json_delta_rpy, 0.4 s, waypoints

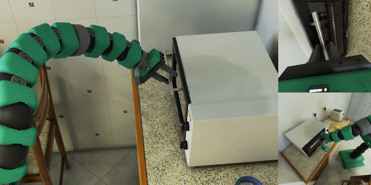R 736 -23 234, 55 -53 -65, -46 46 -76, 32. Camera -65 -616 1132, 52 49 -70, 66 -75 -4

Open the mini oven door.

{"arm": {"position": {"x": 0.0, "y": 0.0, "z": 0.2}, "grip": 0.00}}
